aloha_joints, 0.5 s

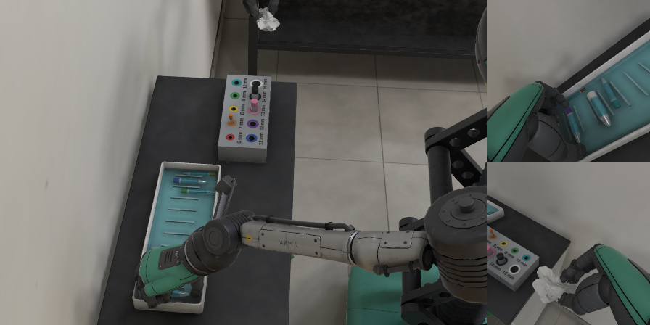R joints 100 75 -110 108 -86 34 -157, 500 -239 120, -8 36 -93, 97 23 1, 8, tips 12 29 126, 24 53 126, 7 51 128, -10 43 56, -22 42 51. L joints 98 61 -123 86 63 -31 50, 574 362 20, 0 -1 -100, -100 -5 0, 44, tips 15 -7 124, 15 -87 126, 6 -44 74, -10 -40 66, -22 -39 59. Torso joints 305. Base. Camera 385 897 960, 9 -65 -75, -99 -13 0
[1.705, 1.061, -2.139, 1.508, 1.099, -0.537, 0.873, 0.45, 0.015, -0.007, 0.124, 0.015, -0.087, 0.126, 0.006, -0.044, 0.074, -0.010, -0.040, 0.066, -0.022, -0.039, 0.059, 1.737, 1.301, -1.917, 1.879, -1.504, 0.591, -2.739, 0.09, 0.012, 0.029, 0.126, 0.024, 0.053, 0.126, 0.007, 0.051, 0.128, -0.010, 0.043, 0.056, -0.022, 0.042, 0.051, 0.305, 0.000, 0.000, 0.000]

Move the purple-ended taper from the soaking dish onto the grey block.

[1.703, 1.061, -2.140, 1.507, 1.096, -0.535, 0.876, 0.39, 0.015, -0.012, 0.124, 0.015, -0.084, 0.126, 0.006, -0.044, 0.074, -0.010, -0.040, 0.065, -0.022, -0.039, 0.059, 1.738, 1.301, -1.917, 1.879, -1.504, 0.592, -2.739, 0.00, 0.017, 0.050, 0.119, 0.022, 0.044, 0.123, 0.006, 0.040, 0.122, -0.010, 0.043, 0.055, -0.022, 0.042, 0.051, 0.305, 0.000, 0.000, 0.000]
